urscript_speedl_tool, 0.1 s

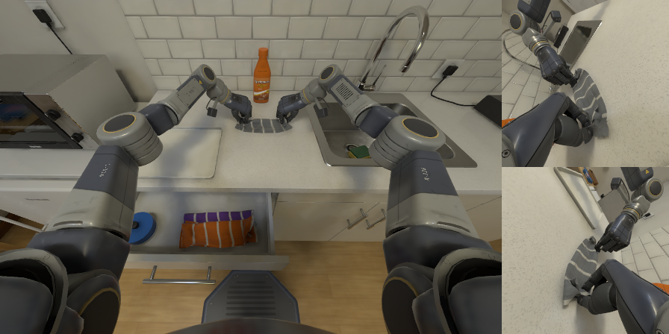R 141 443 600, -3 95 30, -100 -3 1, 0, tips 14 36 125, 17 51 126, 6 44 69, -10 40 61, -21 40 55. L -32 444 602, 4 95 30, -100 5 0, 0, tips 14 -37 125, 17 -51 126, 7 -44 69, -9 -40 61, -20 -39 55. Base. Head 0 52. Camera 1369, 0 78 62, 100 0 0

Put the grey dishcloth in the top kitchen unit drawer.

speedl(in_tool([-0.013, -0.001, -0.026, 0.00, 0.00, 0.00]), a=5) # right
rq_move(254) # right
set_thumb([0.000, 0.000, 0.000]) # right
set_index([0.000, 0.000, 0.000]) # right
set_middle([0.000, 0.000, -0.010]) # right
set_ring([0.000, 0.000, 0.000]) # right
set_little([0.000, 0.000, 0.000]) # right
speedl(in_tool([-0.007, -0.001, -0.018, 0.00, 0.00, 0.00]), a=5) # left
rq_move(255) # left
set_thumb([0.000, 0.000, 0.000]) # left
set_index([0.000, 0.000, 0.000]) # left
set_middle([0.000, 0.000, -0.010]) # left
set_ring([0.001, 0.001, -0.011]) # left
set_little([-0.005, -0.001, -0.015]) # left
set_base([0.000, 0.000, 0.00])
set_head([0.00, 0.00])
